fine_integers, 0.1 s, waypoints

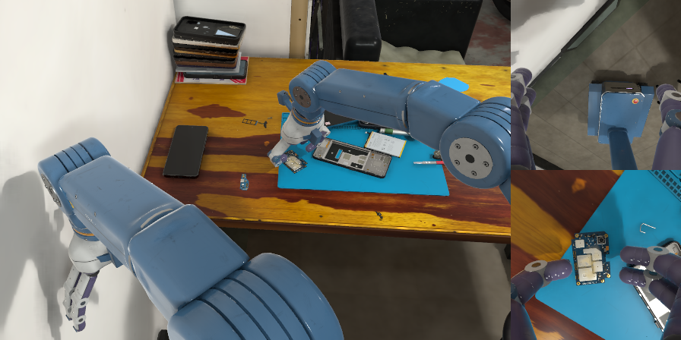R 779 -241 784, 29 -11 -95, -8 -99 9, 45, tips 0 -32 130, 12 30 130, -12 30 130. L 660 225 885, 0 0 -100, 0 -100 0, 126, tips 0 75 145, 12 -74 147, -12 -74 147. Camera 220 331 1533, 54 -45 -71, -65 -76 -1
77902,-24113,78372,30082,-1019,4460,4489,0,-3159,12950,1151,3040,13043,-1151,3041,13043,65993,22502,88528,31409,-16,-67,12610,0,7515,14544,1151,-7409,14653,-1152,-7409,14653

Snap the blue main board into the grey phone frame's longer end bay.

78221,-23804,75972,30119,-1049,4470,4519,0,-3227,13018,1152,3068,13052,-1152,3068,13052,65999,22440,88485,31408,-13,-30,12610,0,7515,14544,1152,-7409,14653,-1152,-7409,14653
